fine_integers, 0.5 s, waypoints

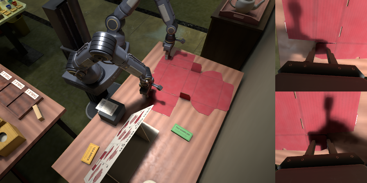R 416 -66 17, 0 15 -99, 1 -99 -15, 39. L 412 287 17, 0 -15 -99, 1 -99 15, 39. Base. Camera 688 -623 955, -30 47 -83, 89 45 -7
41613,-6646,1709,-29863,-160,33,3878,41194,28695,1661,29875,215,-5,3894,0,0,0

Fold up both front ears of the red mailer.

41524,-3772,6547,-29811,-115,-3,3789,41279,25706,6461,29771,222,62,3800,-12,9,-1
